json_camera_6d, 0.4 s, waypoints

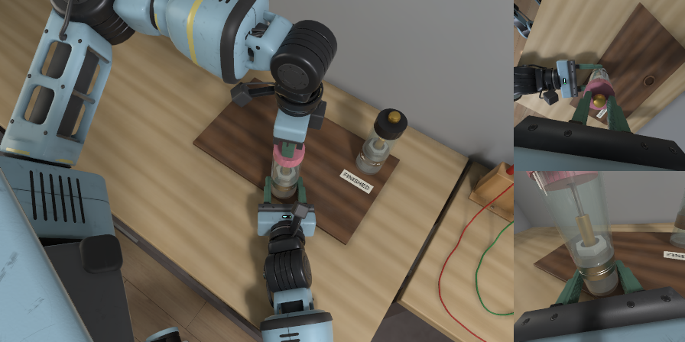R 59 27 817, 1 -73 68, 100 1 0, 57. L 59 -51 673, -1 46 89, 24 -86 45, 29. Base. Camera 774, 1 -46 -89
{"right": {"position": [0.059, 0.027, 0.817], "rotation": [0.005, -0.680, -0.733, 1.000, 0.011, -0.004], "gripper": 0.057}, "left": {"position": [0.059, -0.051, 0.673], "rotation": [-0.972, -0.213, 0.102, 0.236, -0.863, 0.447], "gripper": 0.029}, "base": [0.000, 0.000, 0.000]}

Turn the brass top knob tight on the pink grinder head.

{"right": {"position": [0.059, 0.027, 0.817], "rotation": [0.007, -0.679, -0.734, 1.000, 0.012, -0.002], "gripper": 0.046}, "left": {"position": [0.059, -0.051, 0.673], "rotation": [-0.749, 0.585, -0.311, -0.663, -0.667, 0.340], "gripper": 0.029}, "base": [0.000, 0.000, 0.000]}
